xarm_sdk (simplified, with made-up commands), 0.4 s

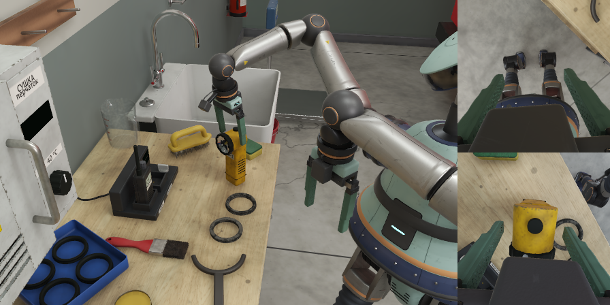R 233 -518 180, -17 -3 -99, -11 99 -1, 80. L 345 -47 282, 0 0 -100, 0 -100 0, 80. Camera 868 371 868, -47 -67 -57, -82 57 0
right.set_servo_cartesian([232.9, -517.7, 179.9, -179.6, -9.9, -174.0])
right.set_gripper_position(847)
left.set_servo_cartesian([344.6, -46.9, 282.1, 180.0, 0.0, 0.1])
left.set_gripper_position(850)

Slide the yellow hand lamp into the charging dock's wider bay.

right.set_servo_cartesian([221.6, -519.1, 142.2, -179.6, -9.9, -174.0])
